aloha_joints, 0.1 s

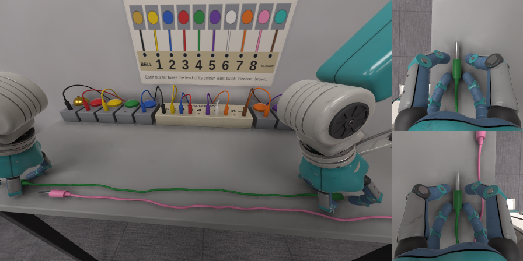R joints 93 34 -124 116 80 -76 -31, 320 -272 19, -2 -56 -83, -68 62 -40, 32, tips 0 -24 123, 23 0 123, 0 21 122, -22 0 122. L joints 77 60 -112 118 61 -85 -54, 351 389 19, 2 56 -83, 73 55 39, 33, tips 0 24 123, 24 0 123, 0 -22 122, -21 0 122. Torso joints 427. Base. Head 0 35. Camera 165 0 276, 82 0 -57, 0 -100 0
[1.346, 1.045, -1.947, 2.051, 1.063, -1.480, -0.945, 0.26, 0.000, 0.024, 0.123, 0.024, 0.000, 0.123, 0.000, -0.022, 0.122, -0.021, 0.000, 0.122, 1.618, 0.597, -2.160, 2.028, 1.393, -1.329, -0.541, 0.25, 0.000, -0.024, 0.123, 0.023, 0.000, 0.123, 0.000, 0.021, 0.122, -0.022, 0.000, 0.122, 0.427, 0.000, 0.000, 0.000, 0.001, 0.610]

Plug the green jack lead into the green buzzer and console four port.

[1.334, 1.036, -1.950, 2.035, 1.056, -1.469, -0.947, 0.27, 0.000, 0.024, 0.123, 0.024, 0.000, 0.123, 0.000, -0.023, 0.123, -0.024, 0.000, 0.123, 1.604, 0.590, -2.164, 2.014, 1.385, -1.322, -0.543, 0.27, 0.000, -0.024, 0.124, 0.024, 0.000, 0.123, 0.000, 0.024, 0.124, -0.025, 0.000, 0.123, 0.426, 0.000, 0.000, 0.000, 0.001, 0.610]
